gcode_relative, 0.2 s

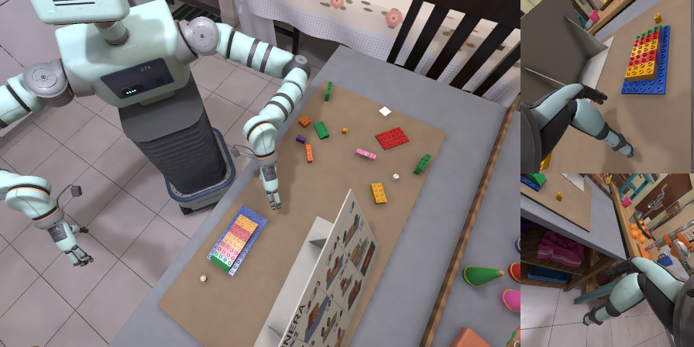R 543 -289 90, 0 0 -100, 100 1 0, 76, tips 12 -5 104, 17 84 105, 3 84 105. L 588 248 64, 1 0 -100, -100 6 -1, 81, tips 13 10 103, 17 -89 104, 3 -89 105. Base. Camera 877 150 819, -43 11 -90, 37 93 -6

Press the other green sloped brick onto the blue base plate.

T1 G91 G1 X0.0 Y0.0 Z0.0 A0.0 B0.0 C0.0 S76.6
T2 G91 G1 X-23.7 Y39.4 Z-0.1 A0.5 B0.1 C-1.3 S80.3
